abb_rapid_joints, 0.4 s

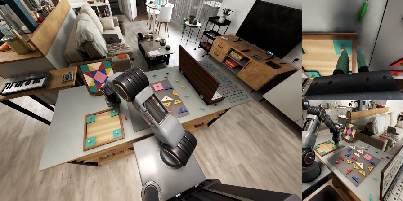R joints -30 44 91 0 44 20, 500 254 79, 1 1 -100, 16 -99 -1, 22. Torso joints 518. Base. Camera 9 142 736, 55 -20 -81, -34 -94 0
MoveAbsJ [-29.9,44.3,91.2,0.3,44.0,20.2], vmax, fine, tool0;
g_MoveTo 21.7;
Set_torso [518.2];
Set_base [0.0,0.0,0.0];

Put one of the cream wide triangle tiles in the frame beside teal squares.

MoveAbsJ [-19.1,41.1,94.2,0.0,44.4,11.1], vmax, fine, tool0;
g_MoveTo 25.7;
